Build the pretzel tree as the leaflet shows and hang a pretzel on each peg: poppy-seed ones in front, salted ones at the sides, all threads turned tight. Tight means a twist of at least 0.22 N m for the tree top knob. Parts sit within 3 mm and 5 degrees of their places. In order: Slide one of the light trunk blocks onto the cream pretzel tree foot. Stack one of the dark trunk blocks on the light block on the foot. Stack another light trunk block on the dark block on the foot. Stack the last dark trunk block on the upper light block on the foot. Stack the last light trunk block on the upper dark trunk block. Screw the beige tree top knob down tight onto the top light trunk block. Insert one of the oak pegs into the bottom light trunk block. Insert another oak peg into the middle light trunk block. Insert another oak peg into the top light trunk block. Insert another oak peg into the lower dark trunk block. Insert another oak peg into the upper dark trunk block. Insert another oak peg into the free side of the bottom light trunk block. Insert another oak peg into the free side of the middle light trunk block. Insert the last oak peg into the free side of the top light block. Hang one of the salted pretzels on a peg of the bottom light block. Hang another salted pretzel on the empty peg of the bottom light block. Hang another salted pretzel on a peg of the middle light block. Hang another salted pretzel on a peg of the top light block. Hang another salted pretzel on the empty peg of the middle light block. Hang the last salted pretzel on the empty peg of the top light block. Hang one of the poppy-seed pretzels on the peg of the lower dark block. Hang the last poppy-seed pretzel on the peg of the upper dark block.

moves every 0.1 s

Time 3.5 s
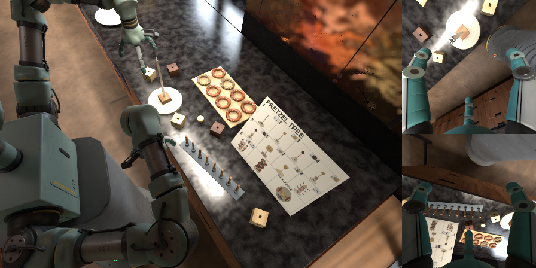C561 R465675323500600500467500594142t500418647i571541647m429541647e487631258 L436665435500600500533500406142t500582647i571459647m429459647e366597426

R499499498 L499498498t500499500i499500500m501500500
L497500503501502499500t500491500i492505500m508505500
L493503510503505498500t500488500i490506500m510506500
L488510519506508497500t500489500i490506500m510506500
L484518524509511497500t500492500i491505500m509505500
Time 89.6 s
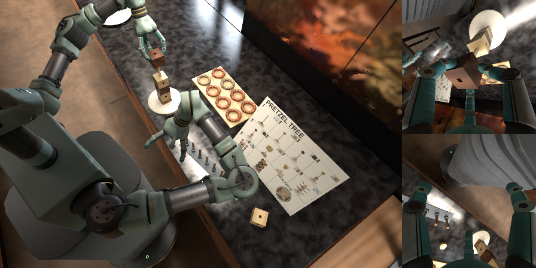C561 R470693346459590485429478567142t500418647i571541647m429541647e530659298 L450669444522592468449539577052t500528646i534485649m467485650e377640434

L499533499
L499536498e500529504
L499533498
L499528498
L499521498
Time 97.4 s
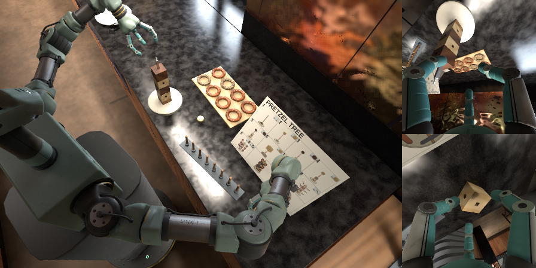C561 R566731296487592464468462413074t500472647i547527647m453527647e533653263 L437672464546588492454531583075t500528646i548473646m453473647e354650436

R497516495
R497513495
R497511495
R497509495
R498506496
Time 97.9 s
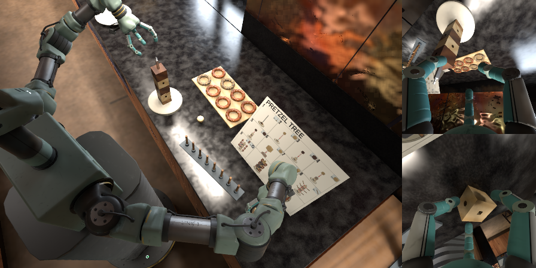C561 R565738294487593465468462413074t500472647i547527647m453527647e533657262 L437672464546588492454531583075t500528646i548473646m453473647e354650436

R498503498
hold
hold
hold
Ri485492500m516491500
Ri487493501m514492501
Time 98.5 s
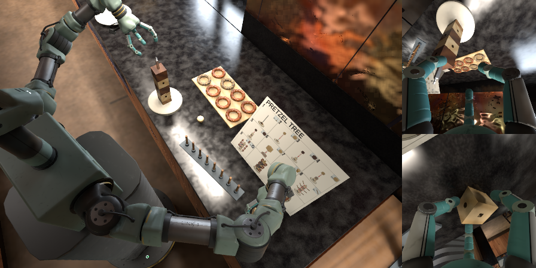C561 R565739293487593465468462413070t500472647i544525647m456525647e533658261 L437672464546588492454531583075t500528646i548473646m453473647e354650436

Ri487493501m513493501
Ri488493501m513493500
Ri488493500m513493499
Ri486493499m514493498
Ri486494498
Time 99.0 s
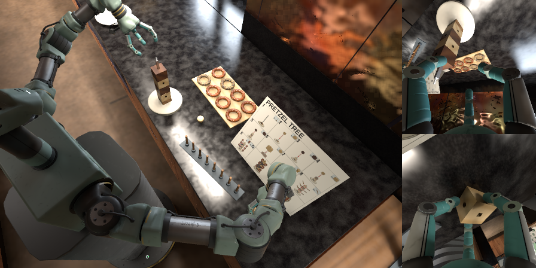C561 R565739293487593465468462413053t500472647i535518649m467517649e533657261 L436672464546588492454531583075t500528646i548473646m453473647e354650436

Rm513496498
Rm513497498
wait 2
R499496500
R499490500501500499500
R497482502501501499500
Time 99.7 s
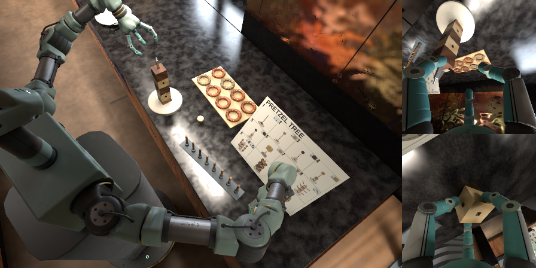C561 R565737293487593465468463413052t500472647i534515649m467515649e533657261 L437672464546588492454531583075t500528646i548473646m453473647e354650436

R494475504501504498500
R488467511502508497500
R482461517502513496500
R476455526503518495500
R471452532504523494500
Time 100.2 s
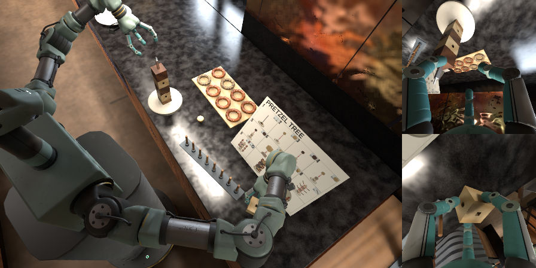C561 R558722301487595471450468419052t500472647i534515649m467515649e532650258 L437672464546588493454531583075t500528646i548473646m453473647e354650436

R466451538505527494500
R462451541505529494500
R460452544504530495500
R459454546504529496500
R458459548504528497500
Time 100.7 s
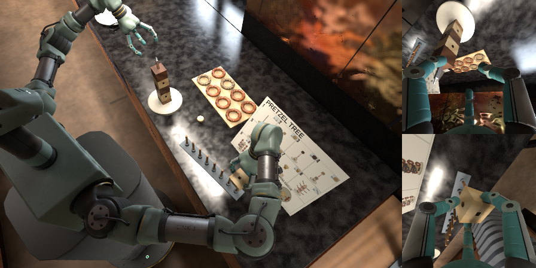C561 R541700321486598484417480448052t500472647i534515649m467515649e532644260 L437672464546588492454531583075t500528646i548473646m453473647e354650436

R457462550504527498500
R457466552504526498500
R456469554504525499500
R455472554503524500500
R455472555503523501500
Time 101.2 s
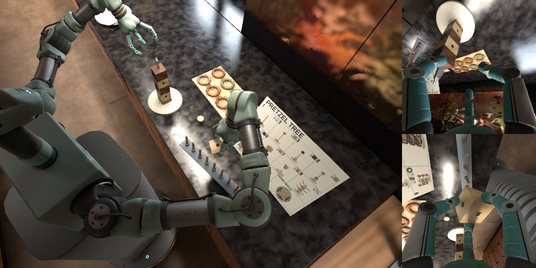C561 R521686346484599496403484484052t500472647i534515649m467515650e532641277 L437672464546588492454531583075t500528646i548473646m453473647e354650436

R455472555503523501500
R455472555504523501500
R455472554504523501500
R456472554504523502500
R456472554503523503500
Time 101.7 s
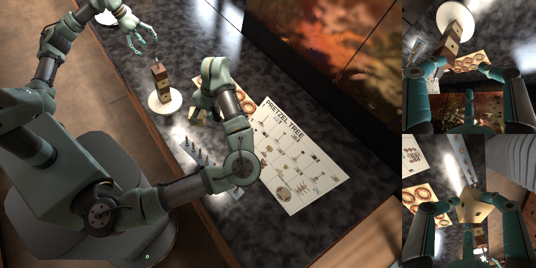C561 R500674372483598507403482518052t500472647i534515649m467515650e528637300 L436672464546588492454531583075t500528646i548473646m453473647e354650436

R456473555503523503500
R456473555503523503500
R456474555504523504500
R457476554504522505500
R459479554504521505500
